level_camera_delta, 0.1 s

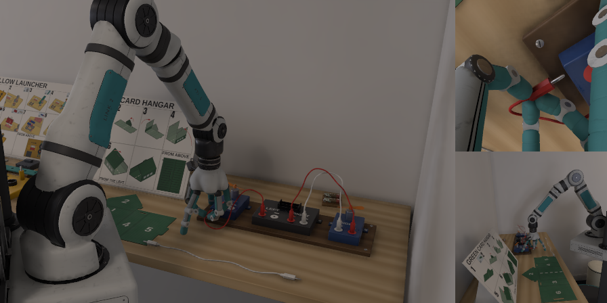R -36 589 1150, 0 100 0, 93 0 -36, 7, tips 0 -12 131, 95 -31 143, 7 10 132, -6 7 132, -90 -29 145. Base. Camera 617, 1 33 94, 100 -3 0

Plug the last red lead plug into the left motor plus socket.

R504502506500501500493t500505496i505498496m496495496r504495496l500500500 B500500500
